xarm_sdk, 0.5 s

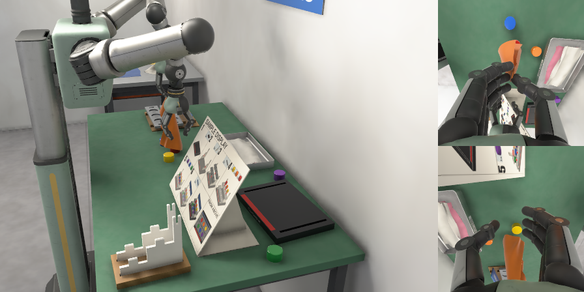R 347 -136 1001, -1 0 -100, -100 0 1, 40, tips 0 -30 145, 23 27 147, 0 28 147, -23 28 147. L 350 58 1096, 1 0 -100, 100 1 1, 0, tips 0 9 143, 23 -5 145, 0 -8 146, -23 -5 145. Base. Camera 91 -1540 1617, 26 87 -43, 96 -28 1
right.set_servo_cartesian([347.5, -136.0, 1001.4, 179.7, -0.2, -89.9])
right.set_gripper_position(267)
right.move_thumb(0.0, -29.5, 144.7)
right.move_index(23.0, 27.3, 146.7)
right.move_middle(0.0, 27.8, 146.5)
right.move_ring(-23.0, 27.6, 146.6)
left.set_servo_cartesian([349.9, 58.4, 1096.4, 179.6, 0.2, 90.3])
left.set_gripper_position(0)
left.move_thumb(0.0, 9.0, 142.9)
left.move_index(23.0, -5.0, 145.1)
left.move_middle(0.0, -8.4, 145.9)
left.move_ring(-23.0, -5.1, 144.9)
base.move(0.0, 0.0, 0.0)

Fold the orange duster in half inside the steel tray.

right.set_servo_cartesian([348.2, -137.0, 1001.2, 179.7, -0.2, -89.9])
right.set_gripper_position(269)
right.move_thumb(0.0, -29.4, 144.6)
right.move_index(23.0, 27.7, 146.8)
right.move_middle(0.0, 27.7, 146.6)
right.move_ring(-23.0, 27.9, 146.6)
left.set_servo_cartesian([351.7, 56.9, 1109.5, 179.7, 0.2, 90.3])
left.move_thumb(0.0, 8.3, 142.3)
left.move_index(23.0, -4.9, 144.4)
left.move_middle(0.0, -5.8, 144.9)
left.move_ring(-23.0, -5.5, 144.7)
base.move(0.1, 0.1, 0.0)
